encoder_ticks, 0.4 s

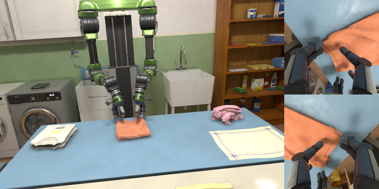R joints -20 -5 103 8 -58 168, 468 -69 915, 0 0 -100, -87 -50 0, 42, tips 0 -30 145, 12 29 147, -12 29 147. L joints -19 -5 102 7 -58 169, 472 70 915, 0 0 -100, 87 -49 0, 42, tips 0 30 145, 12 -29 147, -12 -29 147. Torso joints 768. Base. Camera 1710 -66 1458, -94 12 -31, 14 99 -6
1824,1986,3218,2136,1387,3958,42,0,-30,145,12,29,147,-12,29,147,1827,1992,3211,2133,1389,3968,42,0,30,145,12,-29,147,-12,-29,147,768,0,0,2048

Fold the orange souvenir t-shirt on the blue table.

1828,1986,3210,2140,1393,3952,42,0,-30,146,12,29,147,-12,29,147,1828,1993,3203,2134,1396,3966,42,0,30,146,12,-29,147,-12,-29,147,768,0,0,2048
